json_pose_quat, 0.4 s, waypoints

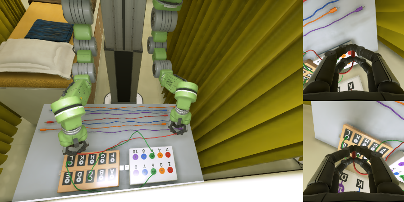R 627 -197 189, 22 -14 -97, -38 90 -22, 0, tips 18 -3 145, 18 6 146, -18 8 147, -18 -8 147. L 561 267 189, 23 13 -97, 37 91 21, 0, tips 18 2 145, 18 -6 146, -18 -8 147, -18 8 147. Base. Camera 795 4 851, -51 19 -84, 10 98 16
{"right": {"position": [0.627, -0.197, 0.189], "rotation": [0.093, -0.207, 0.969, -0.093], "gripper": 0.000, "thumb": [0.018, -0.003, 0.145], "index": [0.018, 0.006, 0.146], "middle": [-0.018, 0.008, 0.147], "ring": [-0.018, -0.008, 0.147]}, "left": {"position": [0.561, 0.267, 0.189], "rotation": [0.100, 0.200, 0.971, 0.085], "gripper": 0.000, "thumb": [0.018, 0.002, 0.145], "index": [0.018, -0.006, 0.146], "middle": [-0.018, -0.008, 0.147], "ring": [-0.018, 0.008, 0.147]}, "base": [0.000, 0.000, 0.000]}

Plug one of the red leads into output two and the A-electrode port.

{"right": {"position": [0.675, -0.118, 0.183], "rotation": [0.210, -0.059, 0.976, -0.002], "thumb": [0.018, 0.027, 0.124], "index": [0.018, -0.036, 0.112], "middle": [-0.018, -0.037, 0.111], "ring": [-0.018, 0.036, 0.111]}, "left": {"position": [0.598, 0.251, 0.202], "rotation": [0.221, 0.055, 0.974, -0.002], "thumb": [0.018, -0.033, 0.116], "index": [0.018, 0.043, 0.099], "middle": [-0.018, 0.043, 0.098], "ring": [-0.018, -0.043, 0.098]}}
